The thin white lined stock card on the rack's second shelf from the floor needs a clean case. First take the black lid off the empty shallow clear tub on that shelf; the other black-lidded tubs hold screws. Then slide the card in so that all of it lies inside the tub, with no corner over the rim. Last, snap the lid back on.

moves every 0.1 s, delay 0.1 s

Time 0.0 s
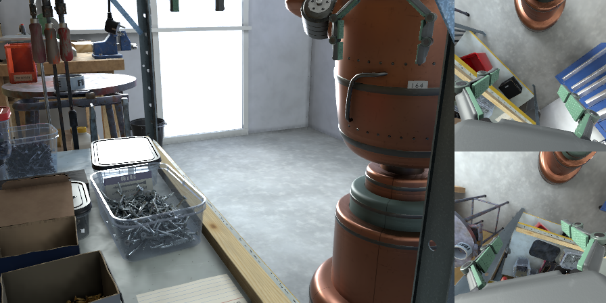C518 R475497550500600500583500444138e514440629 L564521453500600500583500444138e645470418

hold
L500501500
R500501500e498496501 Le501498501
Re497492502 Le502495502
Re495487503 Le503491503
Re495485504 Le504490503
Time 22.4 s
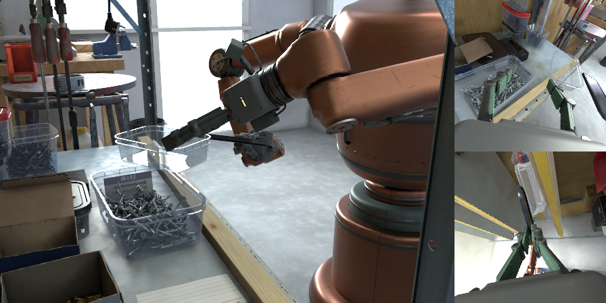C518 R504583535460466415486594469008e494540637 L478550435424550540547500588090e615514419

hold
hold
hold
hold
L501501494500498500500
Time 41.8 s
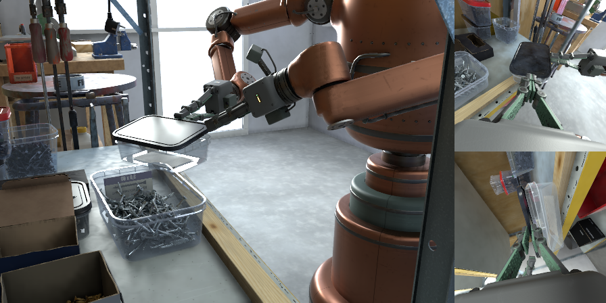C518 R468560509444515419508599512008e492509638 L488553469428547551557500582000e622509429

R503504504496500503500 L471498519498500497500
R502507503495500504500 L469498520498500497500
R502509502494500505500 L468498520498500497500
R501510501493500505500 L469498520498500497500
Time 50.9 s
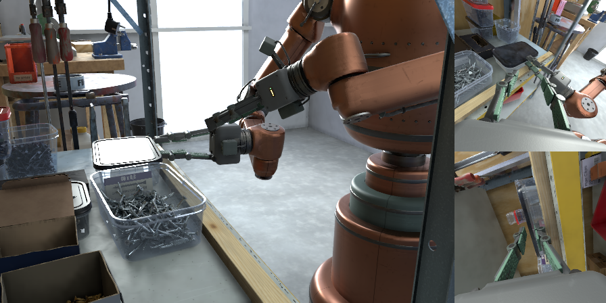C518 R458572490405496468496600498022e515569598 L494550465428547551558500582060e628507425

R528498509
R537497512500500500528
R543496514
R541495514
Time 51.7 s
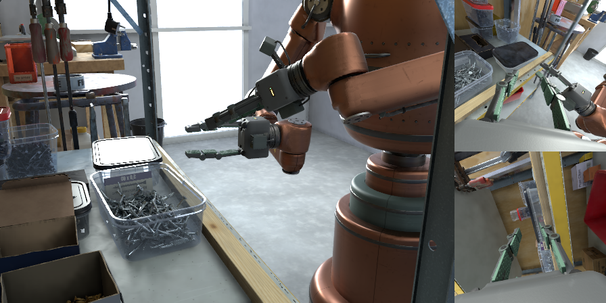C518 R477571496405496468497600499050e522573603 L494550465428547551558500582060e628507425

hold
hold
hold
hold
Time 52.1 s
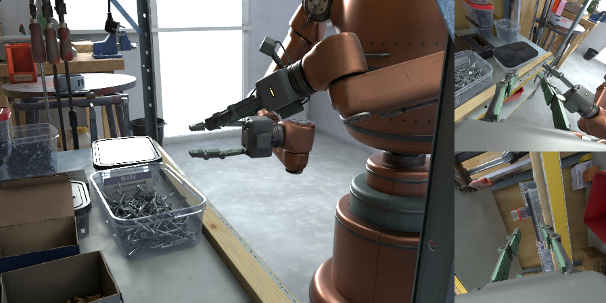C518 R478571497405496468496600499050e523573603 L494550465428547551558500582060e628507425

hold
hold
hold
hold
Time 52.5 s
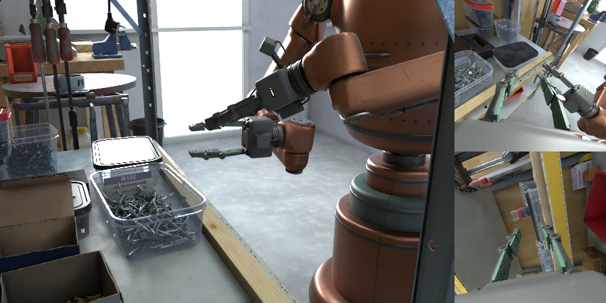C518 R478570496405496468496600499050e523573603 L494550465428547551558500582060e628507425

hold
hold
hold
hold
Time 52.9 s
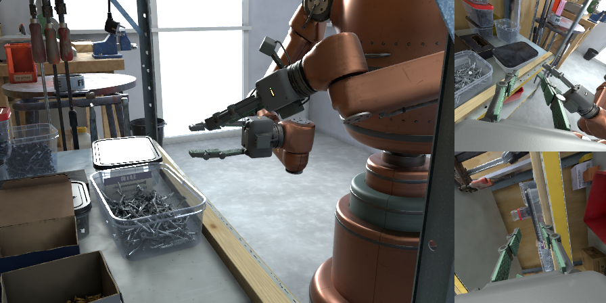C518 R478570496405496468496600499050e523573603 L494550465428547551558500582060e628507425

done
